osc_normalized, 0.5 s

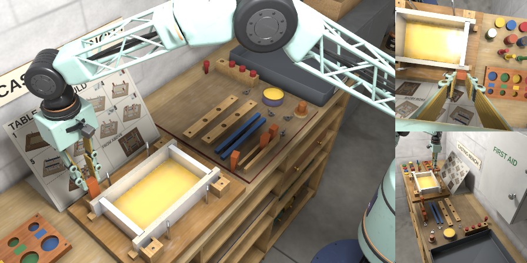R 761 661 158, -8 0 -100, 2 100 0, 28. Camera 85 977 996, 47 -54 -70, -76 -65 0

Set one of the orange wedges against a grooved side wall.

[-0.020, 0.003, -0.230, -0.004, -0.013, 0.000, 0.74]
